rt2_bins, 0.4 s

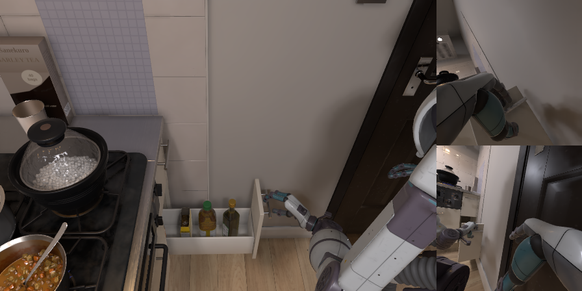R 150 -263 379, 43 45 -78, 88 -3 47, 119, tips 21 -14 152, 30 130 154, 6 130 154. L 526 101 269, 81 14 -57, -57 -9 -82, 51, tips 22 -22 153, 30 -93 155, 6 -93 154. Camera 133 872 1396, 49 -53 -69, -72 -69 1

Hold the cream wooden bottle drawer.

0 128 128 128 128 128 128 0 128 128 128 128 128 128 128 128 128 138 138 128 128 128 128 174 128 122 128 128 135 128 128 133 128
